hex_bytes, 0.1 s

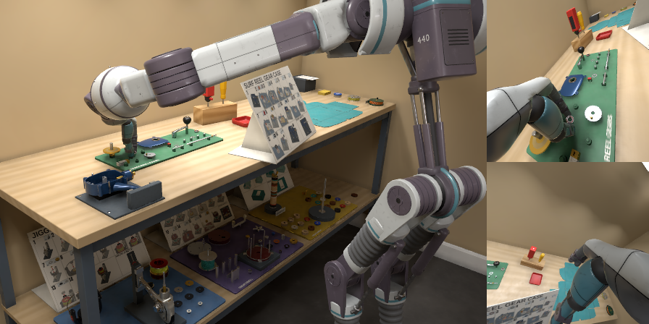R 166 18 1770, 0 100 0, -43 0 90, 119, tips 21 -14 152, 30 130 154, 6 130 155. L -365 555 1475, 13 99 4, 2 4 -100, 5, tips 21 -39 153, 24 -75 156, 9 -54 93. Base. Camera 584, 1 37 93, 100 -3 0

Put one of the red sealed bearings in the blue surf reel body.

800800800800800800000800800800800800800800800800800800800800800800FFF8067D77FB80882B7F58008067EC800800800
